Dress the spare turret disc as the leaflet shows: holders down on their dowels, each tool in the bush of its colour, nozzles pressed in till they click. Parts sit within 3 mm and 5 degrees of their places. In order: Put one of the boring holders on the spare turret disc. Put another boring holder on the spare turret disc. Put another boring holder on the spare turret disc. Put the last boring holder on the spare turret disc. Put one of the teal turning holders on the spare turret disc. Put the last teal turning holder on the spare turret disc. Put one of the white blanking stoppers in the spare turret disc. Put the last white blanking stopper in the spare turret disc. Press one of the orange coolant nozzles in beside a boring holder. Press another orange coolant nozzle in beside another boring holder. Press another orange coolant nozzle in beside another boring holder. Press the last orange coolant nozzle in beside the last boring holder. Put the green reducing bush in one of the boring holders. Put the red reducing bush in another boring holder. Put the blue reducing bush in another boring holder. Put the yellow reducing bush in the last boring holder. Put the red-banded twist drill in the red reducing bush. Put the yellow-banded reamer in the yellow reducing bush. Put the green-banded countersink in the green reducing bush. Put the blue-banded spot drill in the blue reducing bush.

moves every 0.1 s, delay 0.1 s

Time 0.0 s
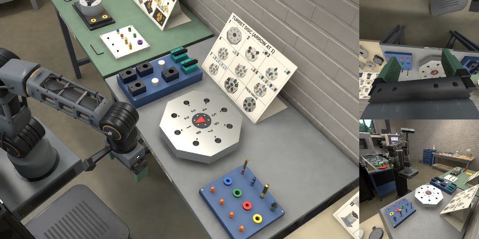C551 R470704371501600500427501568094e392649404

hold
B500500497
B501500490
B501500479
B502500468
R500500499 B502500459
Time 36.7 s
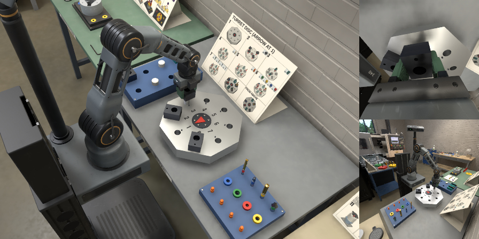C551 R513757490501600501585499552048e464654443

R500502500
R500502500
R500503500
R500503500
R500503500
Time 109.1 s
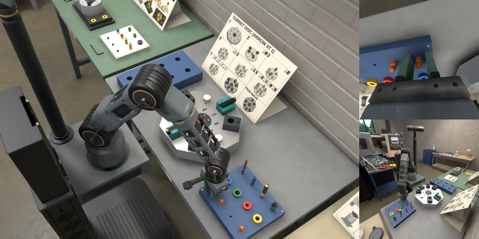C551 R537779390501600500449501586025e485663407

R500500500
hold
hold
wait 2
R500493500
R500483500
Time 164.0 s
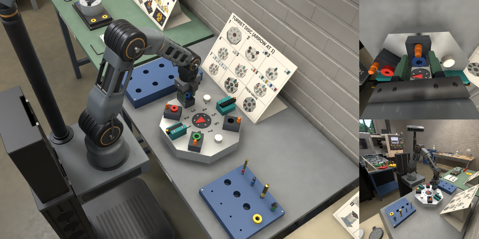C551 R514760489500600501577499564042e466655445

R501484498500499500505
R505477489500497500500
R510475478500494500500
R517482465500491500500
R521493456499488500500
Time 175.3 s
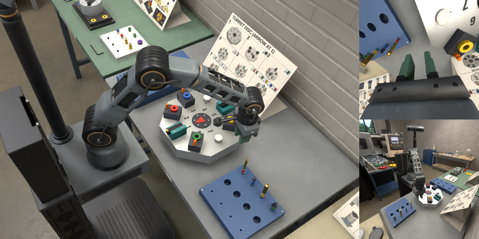C551 R563749425501600500468500595026e486663423

R507504465500487500500
R505507478499491500500
R503508488499495500500
R501505495
hold
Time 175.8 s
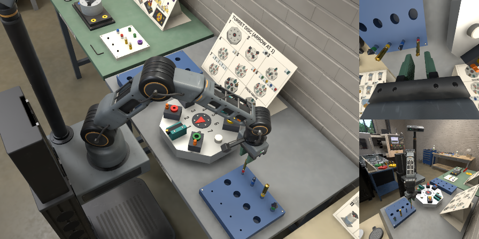C551 R566752409501600500449500586026e490666416

hold
hold
hold
R500506500
R500512500
R500520500
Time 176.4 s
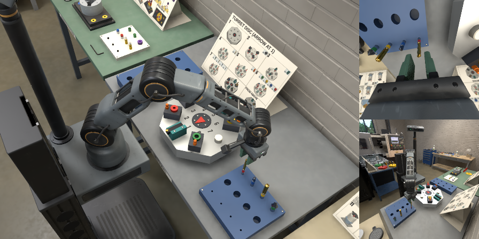C551 R567753408501600500449501586026e490666416

R500524500500500499500
R500526500
R500524500500500500474
R500519500
R500512500
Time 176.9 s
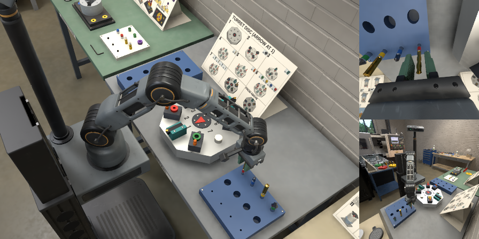C551 R567766408501600500449501586026e495670416

R499506500
hold
hold
R500493500
R500485500
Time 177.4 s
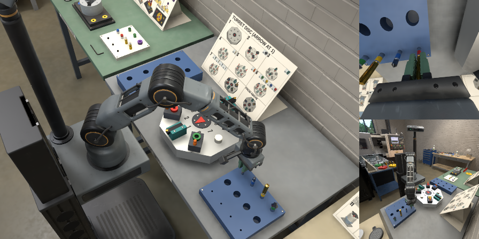C551 R566769408501600500449501586009e496671415

R500478500
R499475501
R494471506
R486468514
R476470523
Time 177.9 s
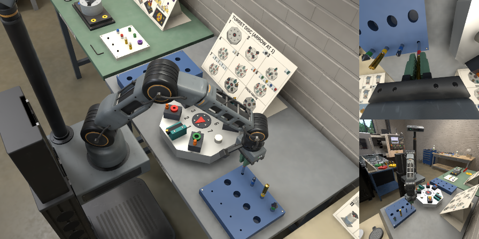C551 R565757409501600500449501586009e491666416

R467475531
R463480535
R462483536
R461485537
R461486537
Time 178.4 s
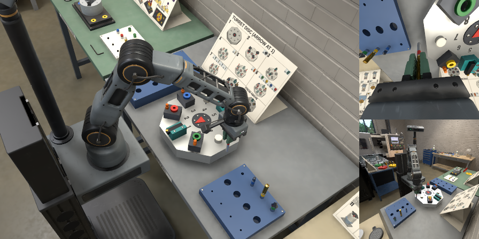C551 R549744425502600499449501586009e473655423

R461486537
R461486537
R461485537
R461485537
R461486537
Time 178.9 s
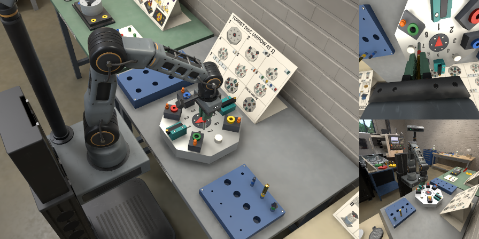C551 R528737445501600499449501586009e454649426

R461487537
R462490537
R464495535
R470506529
R479514521
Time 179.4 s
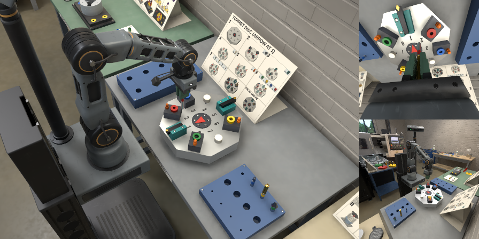C551 R507731465501600500449501586009e441647423

R489516512
R496513505
R498507501
hold
R500500500
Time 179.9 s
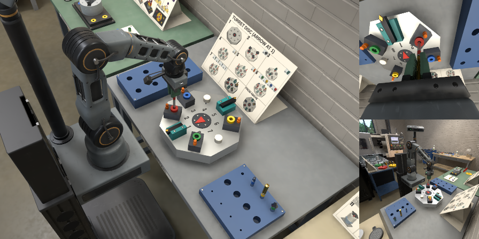C551 R501737471501600500449500586009e442647424

hold
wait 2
R500500500
R501501500
R501503500
R500505500
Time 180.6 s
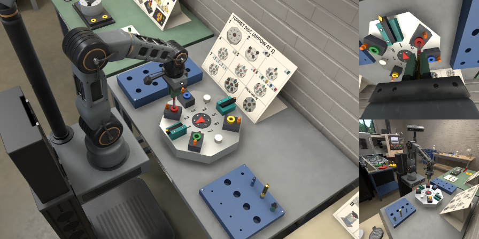C551 R501738471501600500449500586009e443647424

R500505500
R500505500
R500505500
R500506500
R500506500
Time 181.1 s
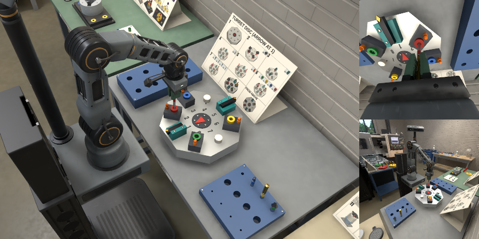C551 R501741471501600500449500586009e444647425

R500506500
R500505500
R500505500
R500505500
R500505500
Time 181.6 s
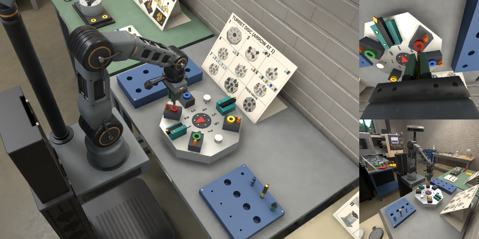C551 R501744471501600500449500586009e445648426

R500505500
R500506500
R500506500
R500505500
R500505500
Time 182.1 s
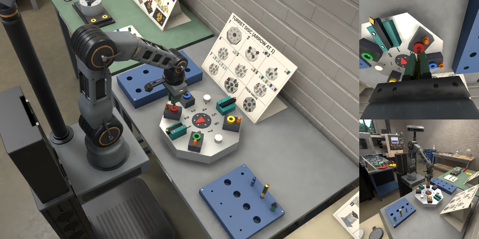C551 R501747471501600500449500586009e447648428

R500505500
R500505500
hold
hold
R500501500500500500517
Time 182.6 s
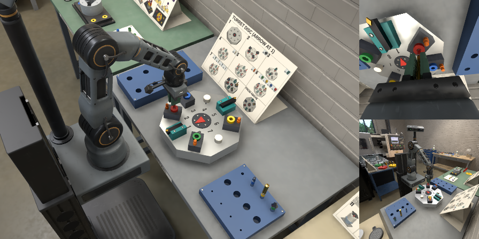C551 R501749471501600500449500586009e448648429

R500500500
hold
hold
hold
hold
hold
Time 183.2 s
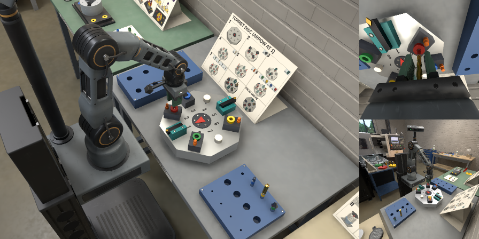C551 R501749471501600500449500586026e448648429

hold
R500492500
R500483500
R500473500
R501467499
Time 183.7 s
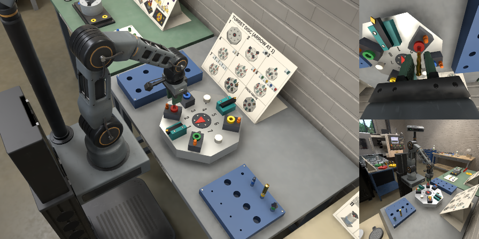C551 R501744471501600500449500586026e446648427

R505465494
R511470487500500500504
R523483476
R533496466
R538505460
